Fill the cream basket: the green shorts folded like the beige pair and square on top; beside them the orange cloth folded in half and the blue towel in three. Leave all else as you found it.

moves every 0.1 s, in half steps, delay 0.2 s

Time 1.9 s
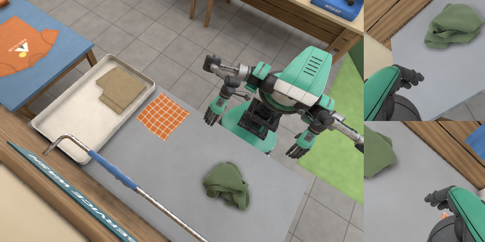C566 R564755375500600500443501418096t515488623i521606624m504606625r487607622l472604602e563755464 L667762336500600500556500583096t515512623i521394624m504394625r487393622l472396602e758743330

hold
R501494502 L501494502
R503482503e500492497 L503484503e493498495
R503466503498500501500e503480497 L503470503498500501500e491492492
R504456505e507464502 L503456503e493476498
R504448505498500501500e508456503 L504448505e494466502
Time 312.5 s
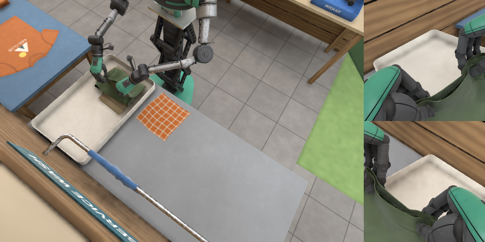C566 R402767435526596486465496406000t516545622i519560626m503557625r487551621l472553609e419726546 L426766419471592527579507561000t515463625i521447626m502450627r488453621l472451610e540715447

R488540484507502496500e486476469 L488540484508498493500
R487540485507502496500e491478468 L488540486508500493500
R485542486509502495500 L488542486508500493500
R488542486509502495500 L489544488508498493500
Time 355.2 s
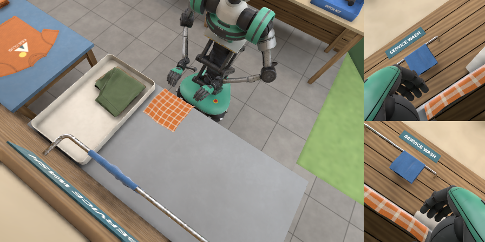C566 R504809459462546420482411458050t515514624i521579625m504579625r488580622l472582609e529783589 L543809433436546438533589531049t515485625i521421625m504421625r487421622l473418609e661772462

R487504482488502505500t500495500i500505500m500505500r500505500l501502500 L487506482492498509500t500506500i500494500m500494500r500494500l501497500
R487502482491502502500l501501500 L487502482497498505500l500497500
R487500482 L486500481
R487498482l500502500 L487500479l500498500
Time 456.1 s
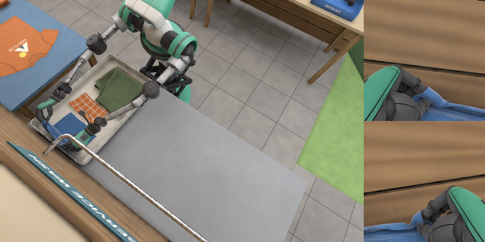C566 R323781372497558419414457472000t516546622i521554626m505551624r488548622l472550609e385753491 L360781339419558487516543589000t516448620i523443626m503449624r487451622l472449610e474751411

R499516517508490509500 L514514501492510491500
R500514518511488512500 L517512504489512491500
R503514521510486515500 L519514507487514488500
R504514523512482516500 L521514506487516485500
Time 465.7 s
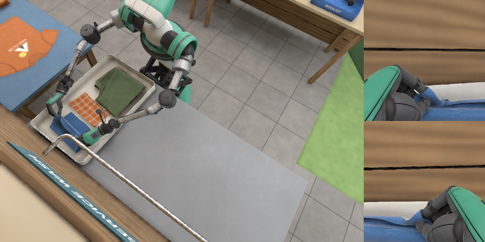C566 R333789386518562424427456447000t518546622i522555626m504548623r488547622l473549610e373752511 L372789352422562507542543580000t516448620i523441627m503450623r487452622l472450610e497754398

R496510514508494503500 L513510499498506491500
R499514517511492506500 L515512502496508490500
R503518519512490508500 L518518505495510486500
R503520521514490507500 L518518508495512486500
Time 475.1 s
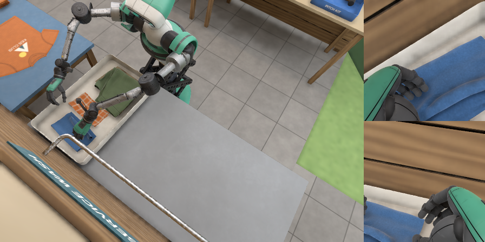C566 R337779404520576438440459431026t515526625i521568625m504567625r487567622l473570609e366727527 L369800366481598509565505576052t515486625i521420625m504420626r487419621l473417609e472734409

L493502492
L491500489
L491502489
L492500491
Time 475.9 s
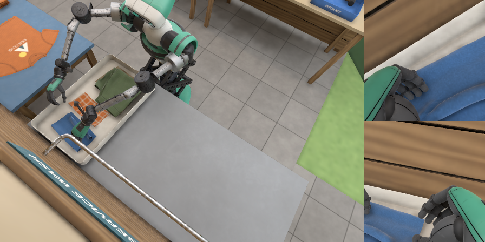C566 R337779404520576438440459431026t515526625i521568625m504567625r487567622l473570609e366727527 L366801364481598510565505576052t515487625i521420625m504420626r487419621l473417609e465741417

L500504500
hold
hold
hold
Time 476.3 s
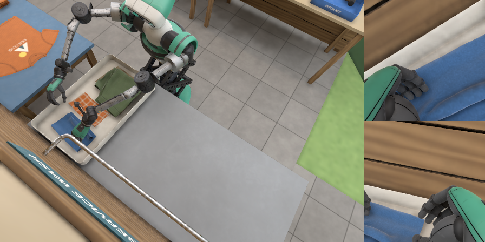C566 R337779404520576438440459431026t515526625i521568625m504567625r487567622l473570609e366727527 L366802363481598510565505576052t515487625i521420625m504420626r487419621l473417609e465742418

hold
Lt501500500
hold
L500502500
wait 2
Lt500500499
Lm500499499
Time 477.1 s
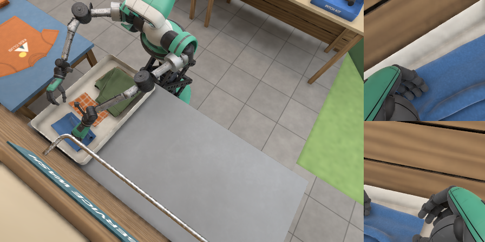C566 R337779404520576438440459431026t515526625i521568625m504567625r487567622l473570609e366727527 L366802363481598510565505576052t515487625i521420625m504420626r487419621l473417609e464742418

L500504503
L501506504
hold
L501504502501500502500t500500501
Lt500501501m500500501
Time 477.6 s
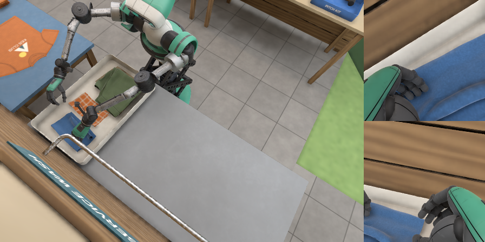C566 R337779405520576438440459431026t515526625i521568625m504567625r487567622l473570609e366727527 L366803364481598509565505576052t515486623i521420625m504419625r487419621l473417609e465742417

hold
hold
L500506503t500504500i500497500m500498500r500498500l500498500
L501506504t500505500m500497500
L504504505t500508500i500496500m500495500r501495500l500497500
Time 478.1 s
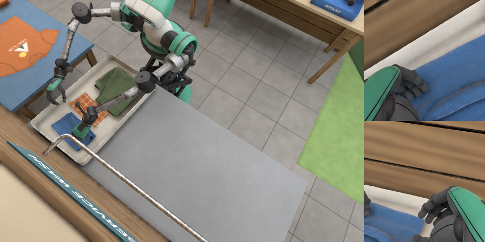C566 R337779405520576438440459431026t515526625i521568625m504567625r487567622l473570609e366727527 L366803364481598510565505576051t515486624i521420625m504419625r487419621l473417609e466741416

L505504506t499507500i500498500r501497500
L505504506t499510500i500496500m501493500r500494500l500496500
L505504506i500498500m501496500r500496500l500498500
L504504505t499512500i500495500m500493500r500495500l500496499
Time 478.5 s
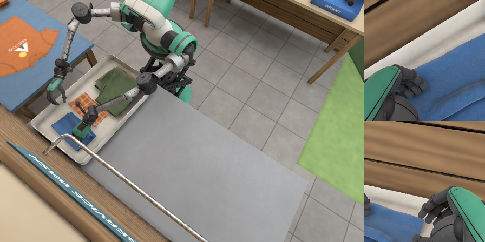C566 R337779404520576438440459431026t515526625i521568625m504567625r487567622l473570609e366727527 L367803365481598510565505576061t515490624i521415625m504414625r488414621l472412609e469739413

L504504505i500497500r500499500l500498499
L504504505t499510499i500495500m500493500r500497500l500496499
L504504505t499509499i500495500m500493500r500496500l500496498
L504504505t499508499m500493500r499495500l500496499
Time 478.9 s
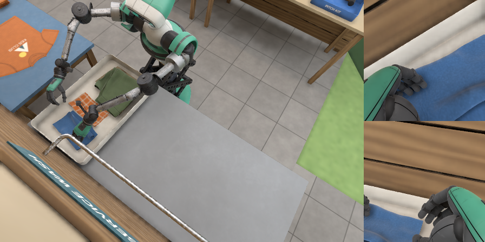C566 R337779404520576438440459431026t515526625i521568625m504567625r487567622l473570609e366727527 L368803366481598510565505576076t515500624i521410626m504407625r488410621l472409608e470738411

L504504505t499508499i500496500m500493499r499494500l500496499
L504502505r499494500l500497499
L504502505t500506499i500496500m499495500r500493500l500497499
L505502503t500502500m500500501r500494500
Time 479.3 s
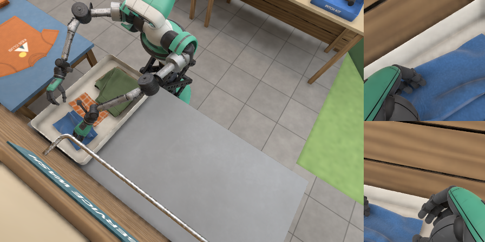C566 R337779405520576438440459431026t515526625i521568625m504567625r487567622l473570609e366727527 L369803366481598510565505576090t515507624i521405626m504400625r487404622l472404606e471737410

L505502503t501496501m500503501
Lt501492502i500502500m500503500r500505500l500502501
Lt500485503i500507501m500504501r500508500
Lt500480503i499510502m500506501
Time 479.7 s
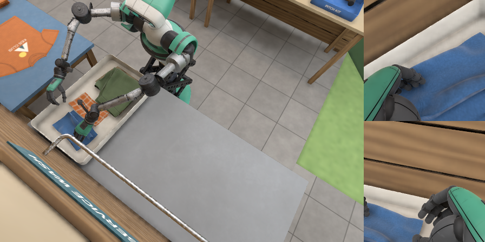C566 R337779405520576438440459431026t515526625i521568625m504567625r487567622l473570609e366727527 L370803367481598510565505576092t515507624i521403626m504399625r488399622l472403606e473736409

Li499508501r500504500l500501501
Lt500492501i500503500m500503500
Lt499498500i500499500m500501500r500502500
Lt499502499i500497499l500501500
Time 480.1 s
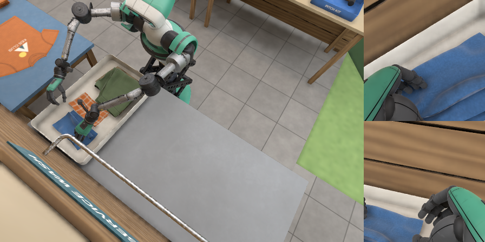C566 R337779405520576438440459431026t515526625i521568625m504567625r487567622l473570609e366727527 L370803367481598510565505576070t516493627i520412627m504404626r488406621l472406607e473736409

Lt499504499i500497499m500499500
Lt499506499i500497499r500501500
Lr500502500l500501501
Lt499505499
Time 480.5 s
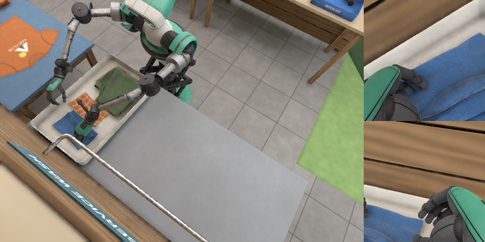C566 R337779405520576438440459431026t515526625i521568625m504567625r487567622l473570609e366727527 L370803367481598510565505576075t516496626i521409626m504404626r488407621l472407607e473736409

Li500499500
Lt500503499
Li500499500
L500500500
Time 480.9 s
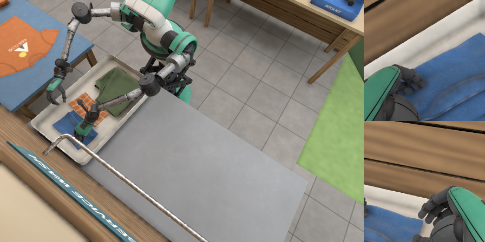C566 R337779405520576438440459431026t515526625i521568625m504567625r487567622l473570609e366727527 L370803367481598510565505576081t515501625i521407626m505404626r488408621l472408608e473736409

L500494500
L498488501r500502500
L498480501t500501500
L503476500i500497500m500501500r500495500l500495498
L506474498
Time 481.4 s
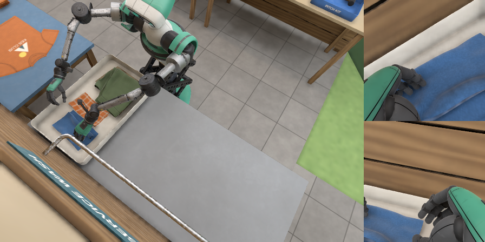C566 R337779404520576438440459431026t515526625i521568625m504567625r487567622l473570609e366727527 L369802367481598510565505576082t515502625i521407626m504403626r488409621l472408608e473735408

L510476496t500497500i500501500m500503500r500498500l500499499
L515476492500500503500t500495501m499500500
L520476490501500504500t500501500i500499500r500501500l500499500
L525476489501500504500t500498499i500503499m500504499r500503500l500501501
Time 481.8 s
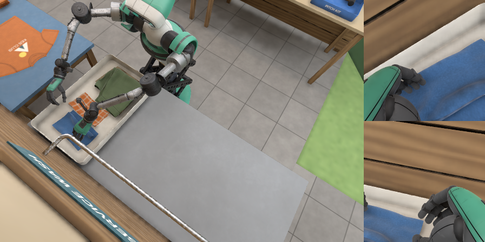C566 R337779404520576438440459431026t515526625i521568625m504567625r487567622l473570609e366727527 L370797367481598510565505576083t515502625i521405626m505404626r488405621l472404607e475732407

L525476489501500504500t500499499i500503499m500504499r500505500l500505502
L523480490t500498500i500503500m500505500r500505500l500502501e527478485
L520482490503500503500t500495500i500506500m500505500r500505500l500503501e522480489
L515488492m500505500r500504500l500504501e517488493
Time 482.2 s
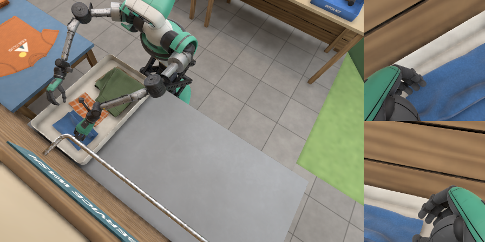C566 R337779404520576438440459431026t515526625i521568625m504567625r487567622l473570609e366727527 L375792364477597510565507576076t515499624i521409625m504408625r488409621l472408608e483727401

L510492494m500504500
Lt500499500m500501500
Lt500492500i500505500m500502500
L500498500t500498500i501500500m500501500
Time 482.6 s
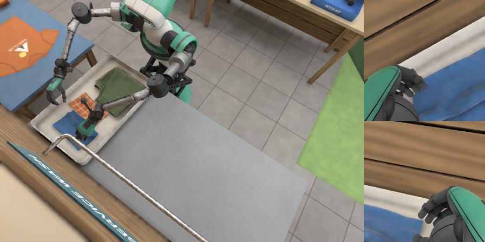C566 R337779404520576438440459431026t515526625i521568625m504567625r487567622l473570609e366727527 L378790363476596511565507576065t515494625i521414625m504414625r488414621l472412609e485725400

Li500499500
hold
Rm500501500r500501500l500501500
R502500499501502502500t500499500i500501500
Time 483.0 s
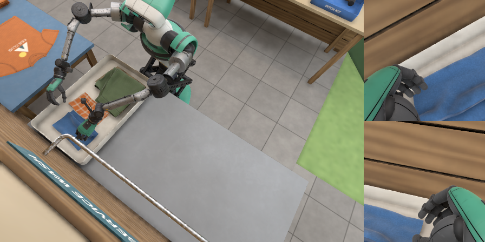C566 R337779404520576438440459431026t515526625i521568625m504567625r487567622l473570609e366727527 L378790363476596512565507576062t515491625i521415625m504415625r488414621l472412609e485725400

R502500499503502500500 Lt500499500i500501500m500501500r500501500l500501500
R503500495506504500500t500498500i500502500m500502500r500502500l500502500
R505500493507506499500t501499500i499500500m500501500r500501500l500501500 Ll500501500
R506500489508510501500t501498500i499502500m500502500r500502500l500502500
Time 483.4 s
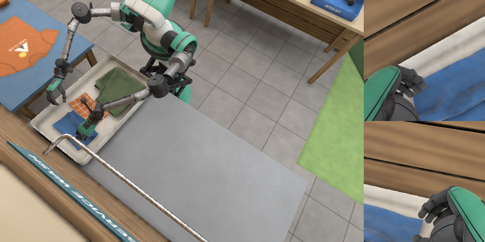C566 R337779404519577439440460431028t514525624i522568625m504568625r487568622l473571609e366726526 L378790363476597511565507576061t515491625i521415625m504415625r488414621l472413609e485725400

R508502488511512501500t500499500i500501500m500501500r500501500l500501500 Lm500501500r500501500l500501500
R507504486513512502500t500498500i500503500m500503500r500503500l500503500 Lt500497500i500502500
R505504485514514501500t500499500i500501500m500501500r500501500l500501500 Lt499500500i500501500
R505504485514516501500t500497500i500502500m500503500r500502500l500502500 Lt499500500
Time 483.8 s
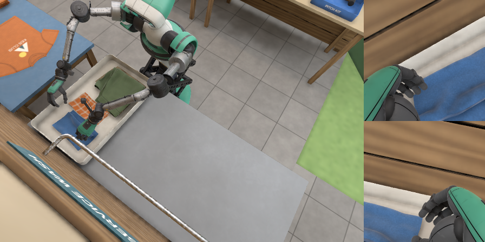C566 R338780402515581443435465433032t515524624i521570625m504570625r487570622l472572609e367720522 L378790363476597511565507576060t515491625i521416625m504416625r488415621l472414609e485725400

R508502485514514501500t500499500i500501500m500501500r500500499l500501500 Lt500499500m500501500r500501500l500501500
R510506484514514501500t500497500i500502500m500502500r500503500l500503500e531464454 Lt500499500
R508504485514514501500t500499500i500501500m500501500r500501500l500501500e530472452 Li500501500
R507506486513514502500t500497500i500503500m500503500r500503500l500503500e527480461
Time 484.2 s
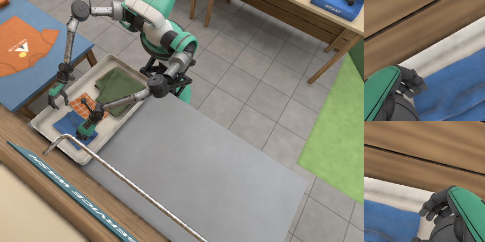C566 R339781398508587451427471437036t515521624i521573625m504573625r487573622l472575609e374710510 L378790363476597511565507576058t515489625i521417625m504417625r488416621l472415609e485725400

R507504486511512501500i500502500m500502500l500502500e522488470 Lm500501500r500501500
R508508488510506499500e514500474 Lt500497500i500502500
R508512491510498496500e511504477 Lt501500500i500501500
R506512489509492495500e508508479 Lt500498500i500501500m500501500r500501500l500501500
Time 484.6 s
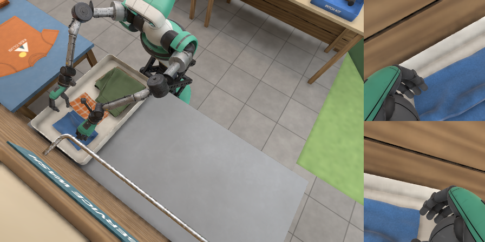C566 R341783395505590458423477441041t515519624i521575625m504575625r487575622l472578609e378707503 L378790363476596512565507576056t515489625i521418625m504417625r488417621l472415609e485725400

R507510486509490495500e505512485 L500496500t500499500
R508516488509492495500 L501500502t500497500i500502500r500501500l500501500
R509516486506492495500 L498502501t500499500i500501500m500501500l500501500
R509520486506490495500 L497506503501500502500r499501500
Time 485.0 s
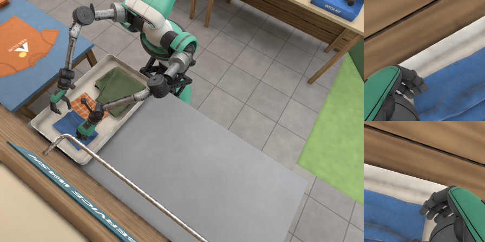C566 R342786393510593464425483436042t515519624i521575625m504575625r487576622l472578609e379710499 L378790363476596511565507576053t515487625i521419625m504418625r488418621l472416609e485725400

R508520488508490493500 L495508504m500501500l500501500
R508520488509492495500 L494512502504500502500m500501500r500501500
R508520488507492496500 L493514504506500500500i500501500m500501500
R508520488505492496500t500499500i500501500m500501500r500501500 L493514504m500501500r500501500
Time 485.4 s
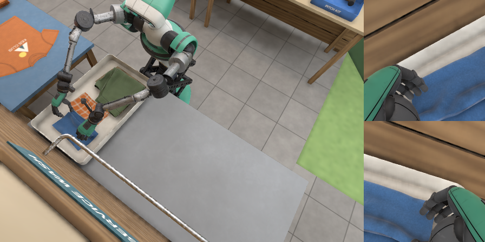C566 R344790391516594470429490430042t515519624i521575625m504575625r487576622l472578609e377719498 L377792363476596513565506576052t515486625i521420625m504419625r487419621l472418609e484727400

R506520489505494496500 L492514507504502499500t500499500m500501500l500501500
R508518491505494496500 L491514505506502500500r500501500
R506514492505494496500l500501500 L493514504504500502500m500501500r500501500
R505512493505496496500 L493514504504500502500
